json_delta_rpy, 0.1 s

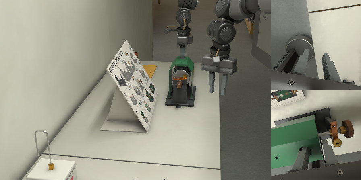R 434 -288 185, 0 1 -100, -29 -96 0, 30. L 434 294 248, 0 0 -100, 80 -61 0, 31. Base. Camera 817 1482 754, -7 -92 -38, -100 9 -3

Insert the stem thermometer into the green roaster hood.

{"right": {"position": {"x": 1.5, "y": -1.1, "z": 12.6}, "rotation": {"roll": 0.1, "pitch": -0.2, "yaw": 0.3}}}
